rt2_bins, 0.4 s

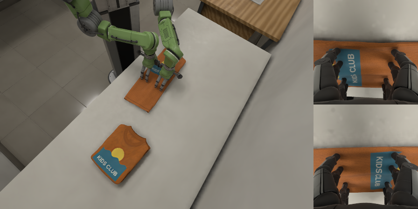R 316 19 825, 5 5 -100, -47 88 2, 122, tips 19 -69 147, 18 69 146, -18 69 147, -18 -69 146. L 410 67 825, -6 -2 -100, 45 -89 -1, 121, tips 19 69 147, 18 -69 147, -18 -69 147, -18 69 147. Base. Camera 776 -266 1622, -28 24 -93, 49 87 8

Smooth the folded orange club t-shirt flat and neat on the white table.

0 128 128 127 128 129 128 8 128 128 128 128 128 128 128 128 128 128 128 128 128 128 126 128 128 128 9 128 128 128 128 128 128 128 128 128 128 128 128 128 128 128
